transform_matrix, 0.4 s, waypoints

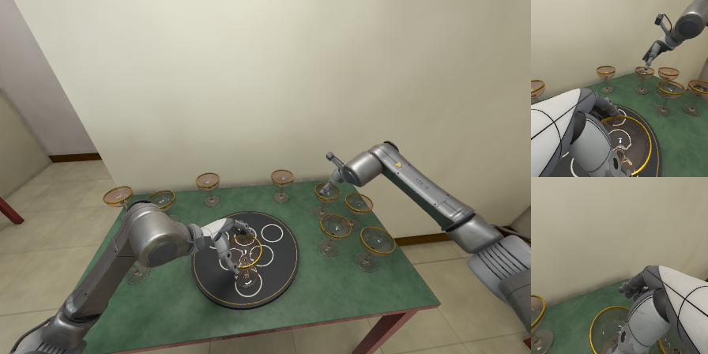R 787 -167 168, 28 41 -87, 82 -57 0, 104, tips 9 -10 133, 25 112 135, 7 113 135, -11 113 131. L 454 99 177, -5 -56 -83, -100 9 0, 87, tips 10 1 134, 25 -102 135, 6 -103 135, -11 -97 131. Base. Camera 142 9 659, 80 9 -60, 11 -99 0
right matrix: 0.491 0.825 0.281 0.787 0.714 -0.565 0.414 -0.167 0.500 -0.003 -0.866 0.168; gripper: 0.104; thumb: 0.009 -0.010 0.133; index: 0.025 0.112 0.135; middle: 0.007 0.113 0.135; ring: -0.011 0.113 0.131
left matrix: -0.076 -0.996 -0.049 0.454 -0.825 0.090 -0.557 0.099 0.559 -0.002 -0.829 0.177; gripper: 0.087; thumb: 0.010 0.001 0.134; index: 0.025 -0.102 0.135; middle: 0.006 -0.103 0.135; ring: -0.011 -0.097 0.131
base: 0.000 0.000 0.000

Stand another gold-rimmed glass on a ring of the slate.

right matrix: 0.491 0.825 0.281 0.787 0.714 -0.565 0.413 -0.167 0.500 -0.002 -0.866 0.168
left matrix: -0.082 -0.995 -0.054 0.451 -0.826 0.098 -0.554 0.095 0.557 0.000 -0.830 0.172; gripper: 0.072; thumb: 0.006 -0.018 0.134; index: 0.024 -0.090 0.136; middle: 0.006 -0.095 0.135; ring: -0.010 -0.096 0.131
